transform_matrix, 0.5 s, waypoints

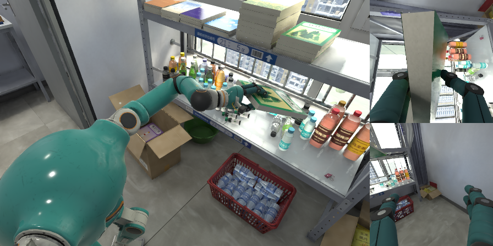R 332 -386 794, 91 41 -7, 40 -91 -9, 126, tips 0 -75 146, 12 74 147, -12 74 147. L 600 372 1046, 90 43 -11, -10 -4 -99, 14, tips 0 25 145, 12 -7 146, -12 -6 146. Base. Camera 439 -316 1511, -13 72 -68, 98 18 0
right matrix: 0.103 0.404 0.909 0.332 -0.050 -0.910 0.411 -0.386 0.993 -0.088 -0.074 0.794; gripper: 0.126; thumb: 0.000 -0.075 0.146; index: 0.012 0.074 0.147; middle: -0.012 0.074 0.147
left matrix: 0.430 -0.099 0.897 0.600 -0.903 -0.044 0.428 0.372 -0.003 -0.994 -0.108 1.046; gripper: 0.014; thumb: 0.000 0.025 0.145; index: 0.012 -0.007 0.146; middle: -0.012 -0.006 0.146
base: 0.000 0.000 0.000

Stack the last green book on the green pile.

right matrix: 0.103 0.404 0.909 0.331 -0.051 -0.910 0.411 -0.386 0.993 -0.088 -0.073 0.794
left matrix: 0.815 0.106 0.570 0.609 -0.580 0.137 0.803 0.439 0.007 -0.985 0.173 1.237; gripper: 0.000; thumb: 0.000 -0.003 0.134; index: 0.012 0.014 0.134; middle: -0.012 0.015 0.133
